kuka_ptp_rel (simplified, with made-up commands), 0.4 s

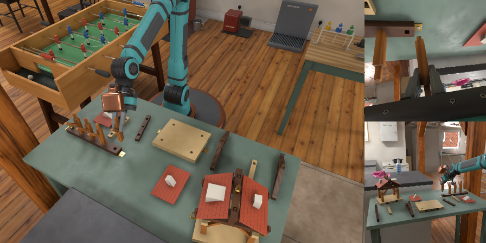R joints -23 -12 120 19 28 -26, 612 275 140, 58 41 -70, -58 81 0, 17. Camera 880 903 825, -49 -50 -71, -72 70 0

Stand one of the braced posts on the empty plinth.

PTP_REL {A1 1.11, A2 -0.39, A3 0.19, A4 14.63, A5 9.19, A6 -23.97}
GRIP(0.0)
